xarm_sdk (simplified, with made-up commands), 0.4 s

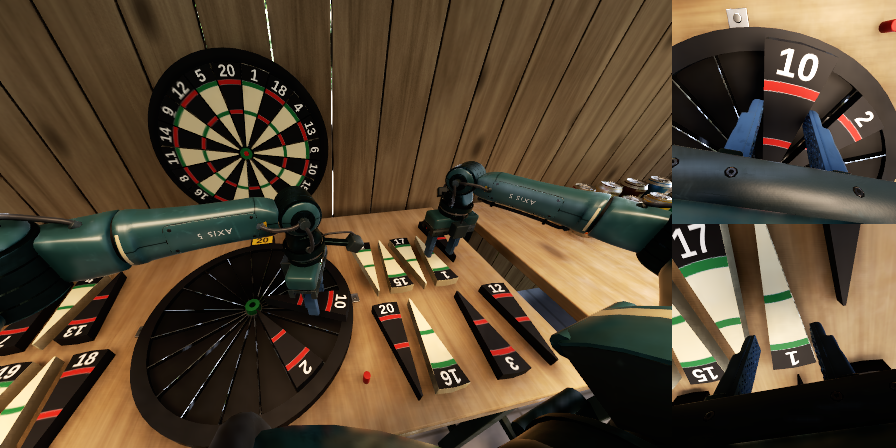R 434 -442 866, 0 0 -100, -16 -99 0, 52. L 389 -89 886, -4 -8 -100, -89 46 0, 42. Base. Camera 112 -30 1274, 76 -28 -58, -34 -94 0
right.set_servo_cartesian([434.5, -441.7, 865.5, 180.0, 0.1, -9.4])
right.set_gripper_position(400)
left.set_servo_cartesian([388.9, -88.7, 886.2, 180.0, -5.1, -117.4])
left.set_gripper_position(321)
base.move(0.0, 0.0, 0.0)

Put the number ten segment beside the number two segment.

right.set_servo_cartesian([434.5, -441.6, 853.5, 180.0, 0.1, -9.4])
right.set_gripper_position(439)
left.set_servo_cartesian([388.6, -86.5, 866.2, 179.9, -4.6, -117.4])
left.set_gripper_position(275)
base.move(-0.2, 0.1, 0.0)
